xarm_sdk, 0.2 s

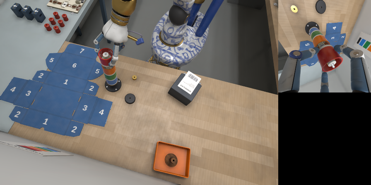R 522 -143 234, 41 -14 -90, 86 -27 43, 51, tips 0 -26 146, 32 19 146, -32 19 147. Base. Camera 797 107 718, -37 -14 -92, -46 88 5
arm.set_servo_cartesian([521.5, -142.7, 234.0, 154.5, 0.4, 72.4])
arm.set_gripper_position(303)
arm.move_thumb(0.0, -25.7, 145.9)
arm.move_index(32.2, 18.6, 146.2)
arm.move_middle(-32.0, 18.8, 146.7)
base.move(0.0, 0.0, 0.0)

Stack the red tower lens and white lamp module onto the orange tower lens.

arm.set_servo_cartesian([521.6, -142.6, 215.5, 154.4, 0.4, 72.4])
arm.set_gripper_position(214)
arm.move_thumb(0.0, -16.6, 142.6)
arm.move_index(17.5, 12.1, 142.2)
arm.move_middle(-16.9, 13.1, 143.1)
